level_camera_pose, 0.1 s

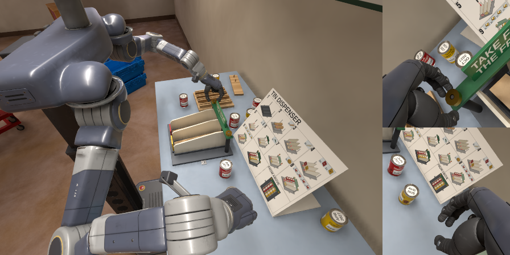R 60 476 175, 0 100 0, 76 1 65, 21, tips 15 29 124, 24 65 126, 7 65 126, -10 40 66, -22 39 60. L 86 576 801, 0 100 0, -100 0 5, 30, tips 15 -25 124, 23 -72 126, 6 -69 125, -10 -40 66, -21 -39 59. Base. Camera 720, -4 69 72, 100 5 0
R515619294500600500576501565021t500500500i500500500m500500500r500500500l500500500 L521644450500600500400500505030t500500500i500500500m500500500r500500500l500500500 B500500500

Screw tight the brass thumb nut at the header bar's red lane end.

R515619293500600500576500564021r500500499l501500500 L522643448500600500405500469028i500505499 B500499499
